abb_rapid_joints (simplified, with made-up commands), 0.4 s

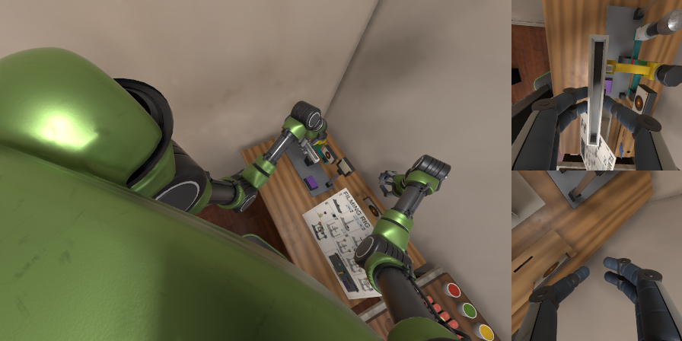R joints 4 27 73 -6 -108 -34, 669 -241 257, 43 23 -87, 77 41 48, 20, tips 0 -19 145, 12 18 146, -12 18 146. L joints -8 15 102 15 -79 159, 593 118 327, 0 -1 -100, 85 -52 0, 14, tips 0 14 144, 12 -17 146, -12 -16 147. Torso joints 825. Base. Camera 85 36 1029, 35 26 -90, 58 -81 0
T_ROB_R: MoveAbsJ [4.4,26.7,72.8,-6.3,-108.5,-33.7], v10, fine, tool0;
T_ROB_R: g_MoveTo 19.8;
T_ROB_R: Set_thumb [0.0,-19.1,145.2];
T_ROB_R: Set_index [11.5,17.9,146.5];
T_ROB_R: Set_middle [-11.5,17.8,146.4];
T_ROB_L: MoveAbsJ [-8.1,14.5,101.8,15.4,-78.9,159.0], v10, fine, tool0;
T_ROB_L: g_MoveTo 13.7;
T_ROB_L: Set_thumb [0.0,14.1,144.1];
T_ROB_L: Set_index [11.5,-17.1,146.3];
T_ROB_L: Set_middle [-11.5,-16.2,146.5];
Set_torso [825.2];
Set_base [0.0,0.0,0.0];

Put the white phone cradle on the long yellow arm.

T_ROB_R: MoveAbsJ [5.8,26.0,69.7,-1.6,-109.7,-20.4], v80, fine, tool0;
T_ROB_R: g_MoveTo 19.9;
T_ROB_R: Set_index [11.5,17.4,146.5];
T_ROB_R: Set_middle [-11.5,17.9,146.4];
T_ROB_L: MoveAbsJ [-7.9,21.5,95.0,15.6,-79.2,158.8], v150, fine, tool0;
T_ROB_L: g_MoveTo 0.0;
T_ROB_L: Set_thumb [0.0,-7.8,134.1];
T_ROB_L: Set_index [11.5,2.9,137.3];
T_ROB_L: Set_middle [-11.5,5.8,137.4];
Set_base [0.0,0.1,0.0];
